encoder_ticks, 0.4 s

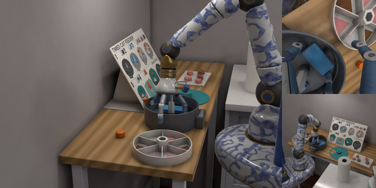R joints -8 12 20 121 18 50 -38, 353 230 51, -15 27 -95, 60 79 13, 125, tips 0 -71 146, 61 35 147, -61 35 146. Torso joints 511. Base. Camera -459 1245 641, 63 -69 -36, -74 -67 -2
1960,2185,2280,3419,2255,2615,1616,125,0,-71,146,61,35,147,-61,35,146,511,0,0,2048

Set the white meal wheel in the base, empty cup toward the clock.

1965,2138,2280,3382,2256,2696,1634,111,0,-62,146,54,31,147,-53,31,146,511,0,0,2048
